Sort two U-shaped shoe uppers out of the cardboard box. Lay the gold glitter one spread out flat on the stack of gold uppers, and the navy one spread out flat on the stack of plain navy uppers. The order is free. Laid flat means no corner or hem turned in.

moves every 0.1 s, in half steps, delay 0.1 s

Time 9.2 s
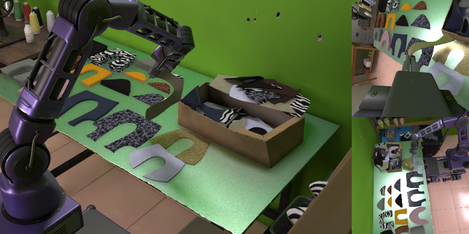C532 R478665574461573556572562469002e451577480

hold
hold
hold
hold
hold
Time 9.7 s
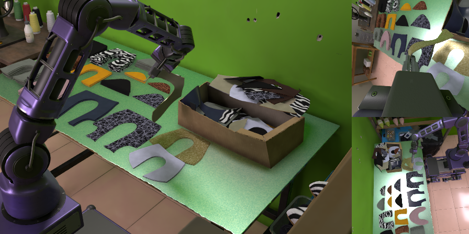C532 R478665574461573556572562469002e451577480

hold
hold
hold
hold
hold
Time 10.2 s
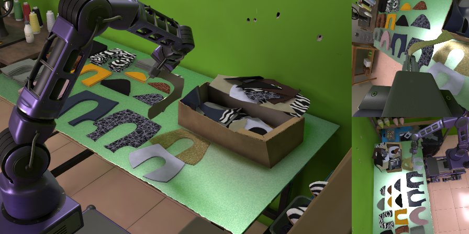C532 R478665574461573556572562469002e451577480

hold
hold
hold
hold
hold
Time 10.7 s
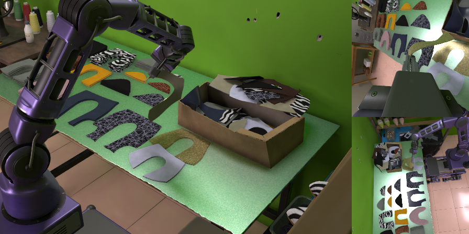C532 R478665574461573556572562469002e451577480

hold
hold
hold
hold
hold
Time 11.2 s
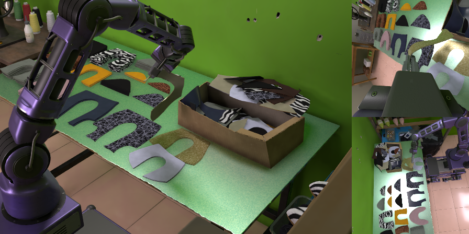C532 R478665574461573556572562469002e451577480

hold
R499508499494496500500
R499516499490490501500
R496526499486486503500
R494532497482482504500
